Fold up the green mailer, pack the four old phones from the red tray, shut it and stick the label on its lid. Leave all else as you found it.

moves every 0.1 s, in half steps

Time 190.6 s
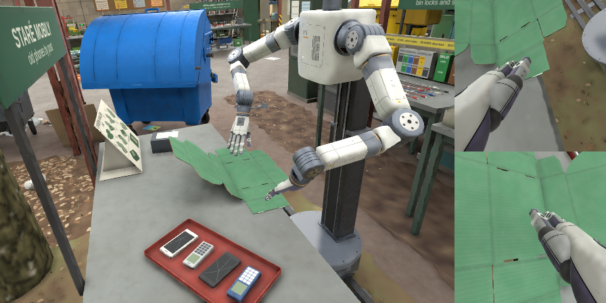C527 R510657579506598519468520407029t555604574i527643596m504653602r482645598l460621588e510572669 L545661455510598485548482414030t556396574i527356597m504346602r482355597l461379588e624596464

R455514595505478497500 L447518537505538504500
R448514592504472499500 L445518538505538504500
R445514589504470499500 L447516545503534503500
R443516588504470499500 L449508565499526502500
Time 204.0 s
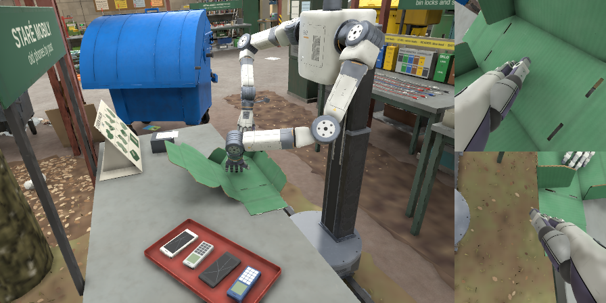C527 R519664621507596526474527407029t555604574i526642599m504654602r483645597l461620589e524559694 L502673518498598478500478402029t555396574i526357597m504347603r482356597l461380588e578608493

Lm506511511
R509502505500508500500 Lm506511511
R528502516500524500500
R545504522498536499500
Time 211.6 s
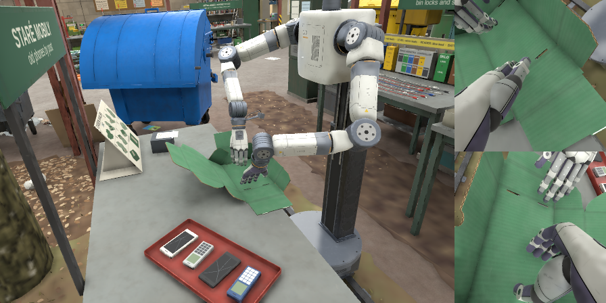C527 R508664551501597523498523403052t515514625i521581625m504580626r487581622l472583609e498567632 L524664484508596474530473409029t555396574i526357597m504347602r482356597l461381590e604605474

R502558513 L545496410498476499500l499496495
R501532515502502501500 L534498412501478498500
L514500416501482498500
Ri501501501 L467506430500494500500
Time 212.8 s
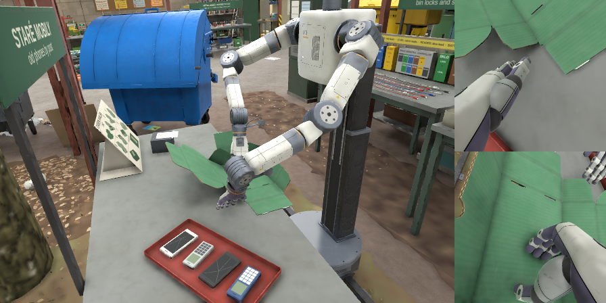C527 R508670551501598522496522403051t515514625i521579625m504580625r487581622l472583609e500571632 L501667452510596474534472410029t555396574i526357597m504347602r482356597l460380589e569589475

hold
Ri500502500
R501514509
hold
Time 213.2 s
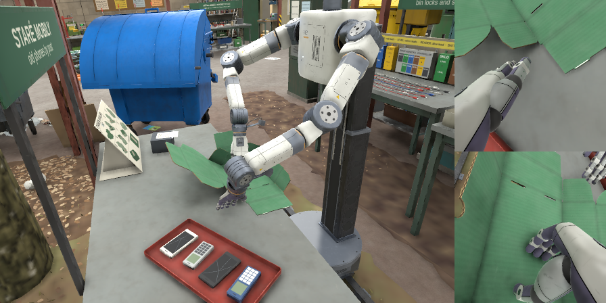C527 R508670551501597522496522403052t515514625i521580625m504581625r487581622l472583609e500571632 L501668452509596474534472410029t555396574i526357597m504347602r482356597l460380589e569589475

hold
L498502499
hold
hold
hold
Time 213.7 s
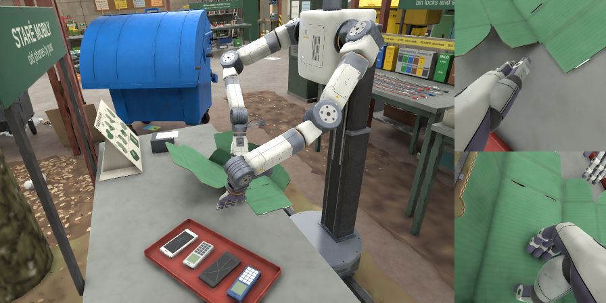C527 R508670551501597522496522403052t515514625i521580625m504581625r487581622l472583609e500571632 L501668452509596474534472410029t555396574i526357597m504347602r482356597l460380589e569589475

L485508539
L477514575
L500498570500498500500
Ri500503501 L534474543500492500500
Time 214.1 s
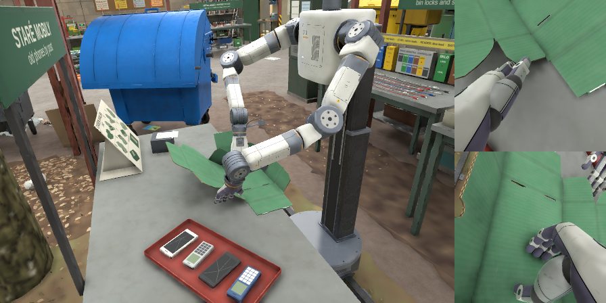C527 R508670551501598522496522403052t515514625i521580625m504581625r487581622l472583609e500571632 L499669463510596473534472410029t555396574i526357597m504347602r482356597l460380589e572594478

L561462531501486498500
Rm500499500 L576464536503482499500i501499499
L581470546502480501500i502499499
L578476558500476500500
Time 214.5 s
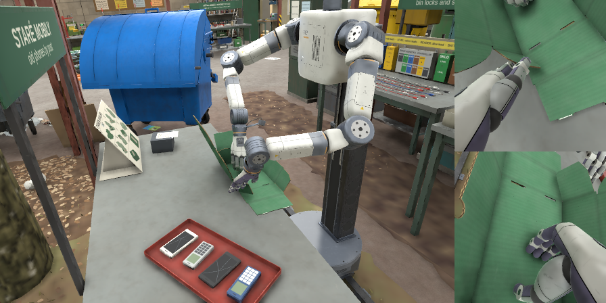C527 R508670551501597522496522403051t515514625i521579625m504580625r487581622l472583609e500571632 L516660473513596475547472416029t555396574i526357597m504347602r482356597l460380589e595602473

Ri501504501m500501500 L568482567501472498500i502499499
Rm500501500 L554486571503466499500
L537492572503464499500
L519496570500464500500i502499498
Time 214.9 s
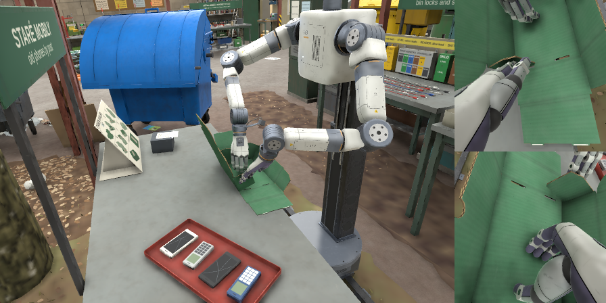C527 R508670551501597522496522403052t515514625i521580626m504581625r487581622l472583609e500571632 L527658487519596480567472431029t555396574i527357597m504347602r482356597l460380588e611607475

Ri501504500 L506500570500464500500i502499498
L496506568501464498500i501500499e509532547
L485516569501464498500i499500501
L477524568500464500500m501499498
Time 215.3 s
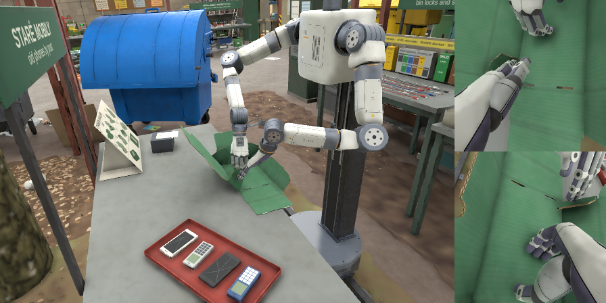C527 R508670552501597522496522403052t515514625i521580625m504581625r487581622l472583609e500571632 L526660502524596486583472451029t555396574i528355596m504348603r482356597l460380588e613613485

L472530558500470500500i499501501m501498498
L473532542500476500500i499500500
L480524523500486500500i500500499m501499499
Li500500499
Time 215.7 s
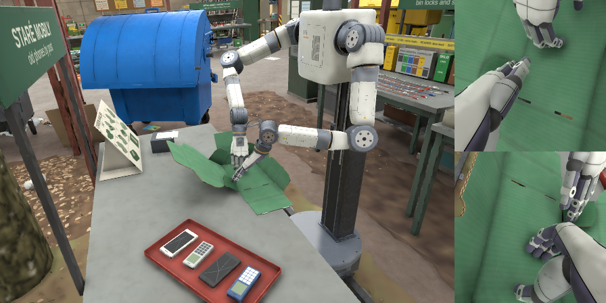C527 R508670552501597522496522403052t515514625i521580625m504581625r487581622l472583609e500571632 L521665510526596489589472464030t555396574i527356596m504346601r482356597l460379588e610617494

Li500501501
L498500499
hold
L498500499
L511484480500510500500m500500501
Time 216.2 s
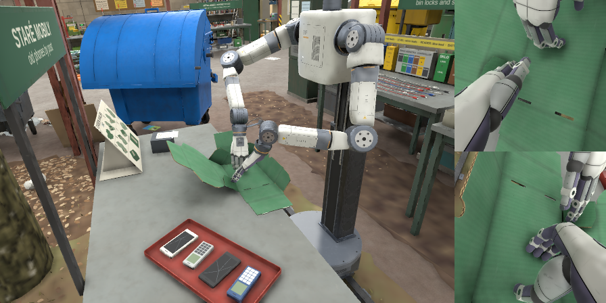C527 R508670552501597522496522403052t515514625i521580625m504581625r487581622l472583609e500571632 L521665510526596489589472464029t555396574i527357597m505346601r482356597l460379588e610617494

L529462457500526500500
L539456435500534500500
L536466424501534498500
L544476420501526498500
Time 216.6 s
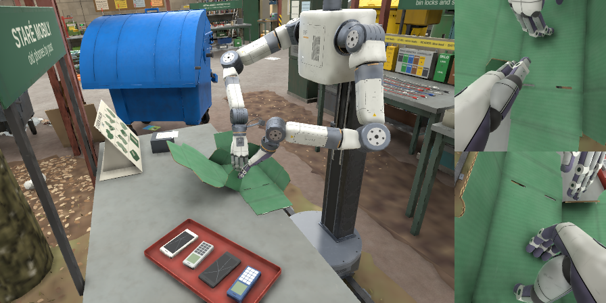C527 R508670552501597522496522403052t515514625i521580625m504581625r487581622l472583609e500571632 L528657498522596484580472446029t555396574i527357597m505346602r482356597l460379588e615611482

L556482422501514498500e556466453
L569500426501512498500e569468464
L574520430500514500500
Ri500504501 L574534432500518500500
